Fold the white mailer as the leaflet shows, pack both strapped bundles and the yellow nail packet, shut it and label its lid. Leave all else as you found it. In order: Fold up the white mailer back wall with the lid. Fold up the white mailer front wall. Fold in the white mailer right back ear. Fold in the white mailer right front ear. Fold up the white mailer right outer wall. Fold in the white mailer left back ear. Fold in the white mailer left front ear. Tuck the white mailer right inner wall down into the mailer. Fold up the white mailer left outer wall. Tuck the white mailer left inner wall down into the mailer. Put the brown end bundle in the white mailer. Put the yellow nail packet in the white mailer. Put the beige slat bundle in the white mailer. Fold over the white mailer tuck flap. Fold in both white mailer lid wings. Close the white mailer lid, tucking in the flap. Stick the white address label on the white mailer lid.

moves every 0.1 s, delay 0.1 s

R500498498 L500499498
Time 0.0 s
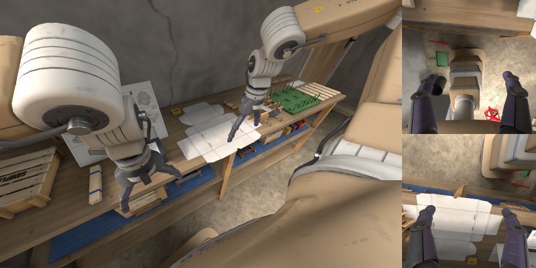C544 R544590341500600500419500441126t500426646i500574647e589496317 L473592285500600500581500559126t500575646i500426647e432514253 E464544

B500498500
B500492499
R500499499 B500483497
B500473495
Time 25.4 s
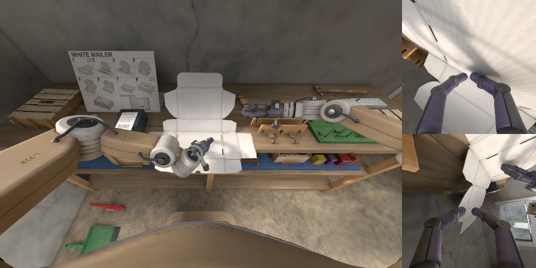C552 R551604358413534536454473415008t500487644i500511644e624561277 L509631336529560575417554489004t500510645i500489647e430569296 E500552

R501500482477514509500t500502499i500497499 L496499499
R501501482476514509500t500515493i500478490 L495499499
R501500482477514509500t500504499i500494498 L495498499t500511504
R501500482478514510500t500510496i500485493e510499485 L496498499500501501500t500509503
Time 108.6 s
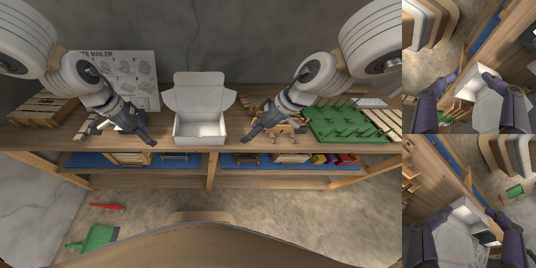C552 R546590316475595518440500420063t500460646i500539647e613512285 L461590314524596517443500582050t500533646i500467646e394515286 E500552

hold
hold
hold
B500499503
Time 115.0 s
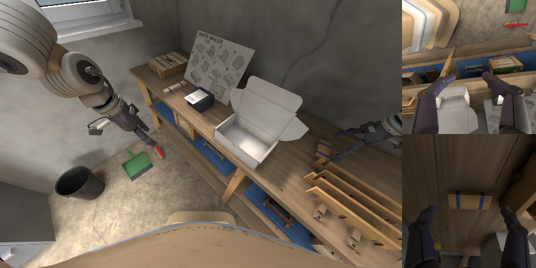C552 R643619323477596518439500421126t500428646i500571647e639538262 L461590314524596517443500582050t500533646i500467646e394515286 E500552

R497519504
R496521505
R495521505
R496516503
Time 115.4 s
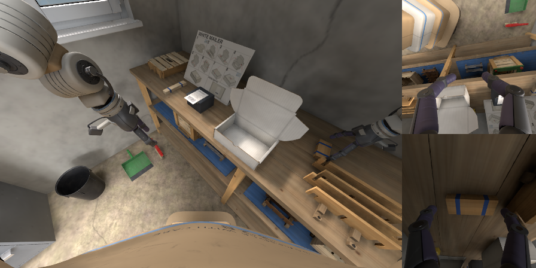C552 R643626325477596518439500421126t500428646i500571647e637541265 L461590314524596517443500582050t500533646i500467646e394515286 E500552

R497509501
R497504500
hold
hold
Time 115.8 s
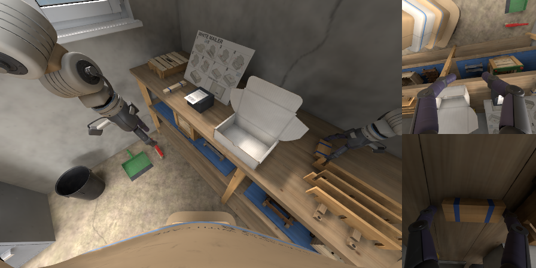C552 R641631326477596518439500421126t500428646i500571647e636544267 L461590314524596517443500582050t500533646i500467646e394515286 E500552

hold
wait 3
R498497499
hold
hold
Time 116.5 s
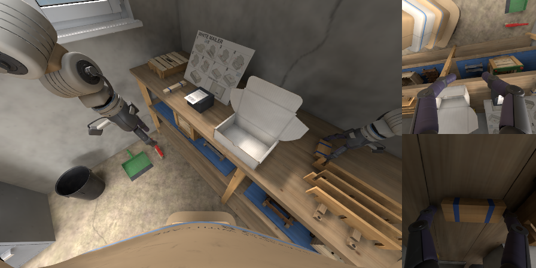C552 R641631327477596518439500421126t500428646i500571647e636544267 L461590314524596517443500582050t500533646i500467646e394515286 E500552

R499498499500501500500
hold
Rt500505500i500495500
R498498498
hold
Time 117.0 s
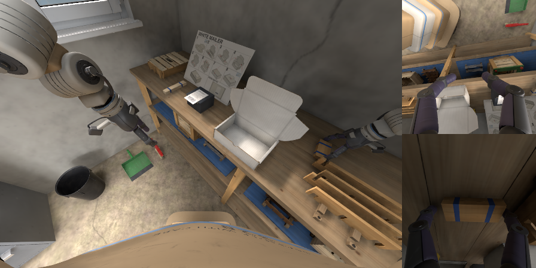C552 R641631327477596518438500422124t500429646i500570647e636544267 L461590314524596517443500582050t500533646i500467646e394515286 E500552

Rt500503500i500496500
Ri500496500
Rt500502500i500496500
Rt500502500i500496500
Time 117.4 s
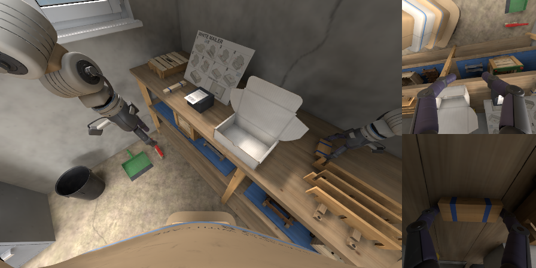C552 R641631326477596518438500422113t500435647i500564647e636544266 L461590314524596517443500582050t500533646i500467646e394515286 E500552

Rt500503500i500496500
Ri500496500
Ri500496501
R499498499t500508502i500485502
Rt500516502i500475502
Rt500518502i500472501
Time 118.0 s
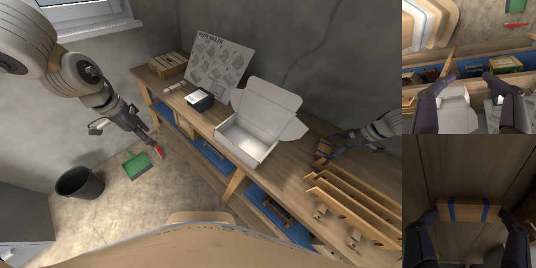C552 R641631327477596518438500422106t500437647i500559647e636544267 L461590314524596517443500582050t500533646i500467646e394515286 E500552

Rt500520501i500472500
hold
Rt500519501
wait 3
R499496499
R499492498
R499487498
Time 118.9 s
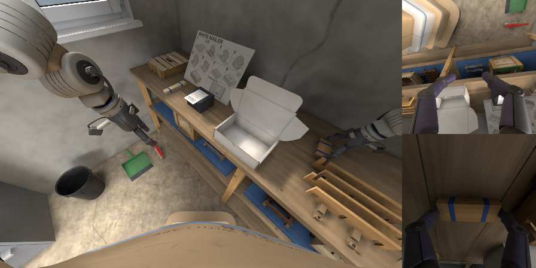C552 R641631327477596518438500422104t500439646i500559647e636544267 L461590314524596517443500582050t500533646i500467646e394515286 E500552

R500481498
R500475498
R500470497
R500465497e501483500
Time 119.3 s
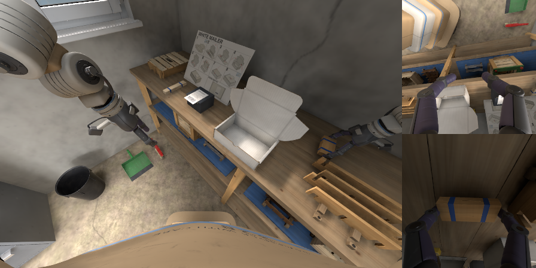C552 R642623326477596518438500422104t500439646i500559647e638539265 L461590314524596517443500582050t500533646i500467646e394515286 E500552

R501461497e500478500
R501459497e498477501
R501464496e497480502
R500474497e496486504
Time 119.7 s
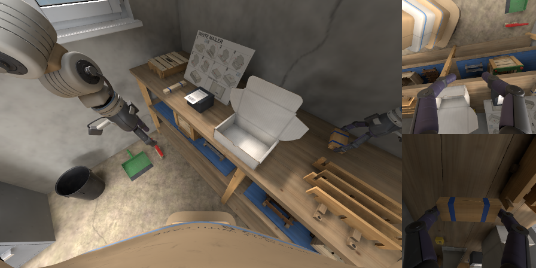C552 R642610326477596519438500422104t500439646i500559647e638533263 L461590314524596517443500582050t500533646i500467646e394515286 E500552

R499484498e497490503
Re497495504
hold
R499498499
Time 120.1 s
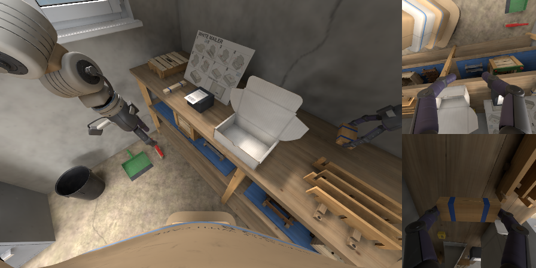C552 R643603325477596518438500422104t500439646i500559647e637528263 L461590314524596517443500582050t500533646i500467646e394515286 E500552

hold
hold
R493498494500501502500
R487497488499503505500
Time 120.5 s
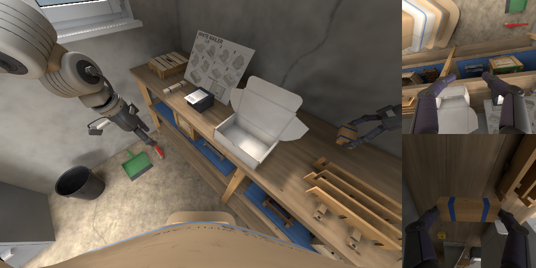C552 R643603325477596518438500422104t500439646i500559647e637528263 L461590314524596517443500582050t500533646i500467646e394515286 E500552

R477497478497506510500
R468497469495508515500
R461497463494509518500
R458497461494510519500
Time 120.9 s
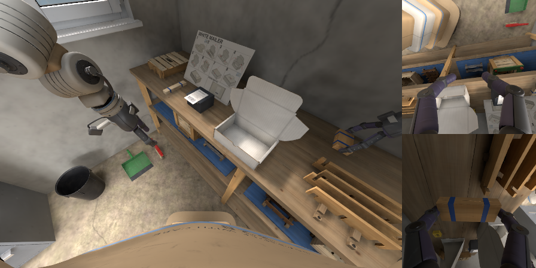C552 R633602316464592516432486428104t500439646i500559647e641531255 L461590314524596517443500582050t500533646i500467646e394515286 E500552

R457497461493510519500
R457497462493509519500
R455498465494509519500
R454498469494508517500
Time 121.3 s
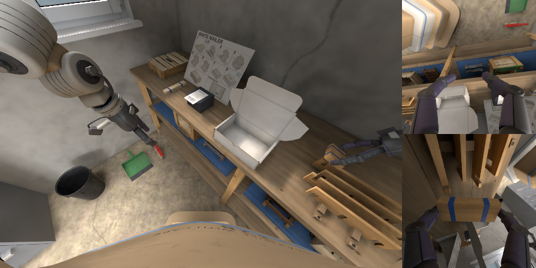C552 R613601300442580515430460441104t500439646i500559647e646540235 L461590315524596517443500582050t500533646i500467646e394515286 E500552

R452499474495505515500
R449500480495503513500e498513482
R447501488495503511500
R446500496496503508500
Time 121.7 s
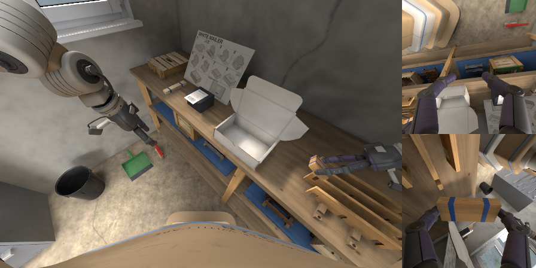C552 R593601292430570514434445449104t500439646i500559647e646544227 L461589315524596517443500582050t500533646i500467646e394514286 E500552

R448499505496504504500
R450499512495505500500
R453499521493509495500e498479545
R457499527493512492500e494473555
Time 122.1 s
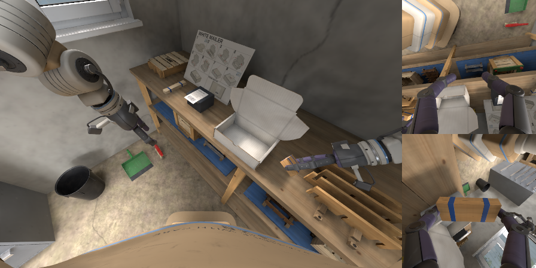C552 R573602297431571514431441459104t500439646i500559647e646540238 L461590315524596517443500582050t500533646i500467646e394514286 E500552

R464498531493516489500
R471498532492518487500
R477497530493520487500
R481497527495522487500
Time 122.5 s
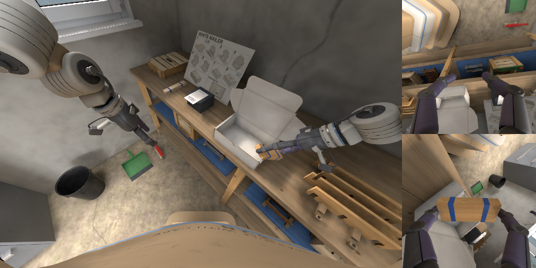C552 R562602308446582519416449480104t500439646i500559647e641531256 L461590314524596517443500582050t500533646i500467646e394515286 E500552

R486497523496523487500
R490497520496523488500e462472541
R493497517497523488500
R495497517497523488500
